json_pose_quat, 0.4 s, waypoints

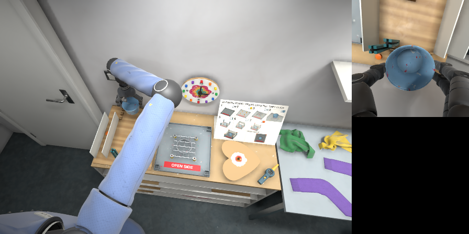R 887 -104 193, 1 1 -100, -9 100 0, 106, tips 0 -67 176, 15 62 178, -15 62 178. Base. Camera 131 -499 1312, 52 6 -85, 11 -99 0
{"arm": {"position": [0.887, -0.104, 0.193], "rotation": [0.004, -0.044, 0.999, 0.002], "gripper": 0.106, "thumb": [0.000, -0.067, 0.176], "index": [0.015, 0.062, 0.178], "middle": [-0.015, 0.062, 0.178]}, "base": [0.000, 0.000, 0.000]}

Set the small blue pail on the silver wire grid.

{"arm": {"position": [0.873, -0.133, 0.268], "rotation": [0.000, -0.045, 0.999, 0.002], "gripper": 0.091, "thumb": [0.000, -0.058, 0.177], "index": [0.015, 0.053, 0.178], "middle": [-0.015, 0.055, 0.178]}}
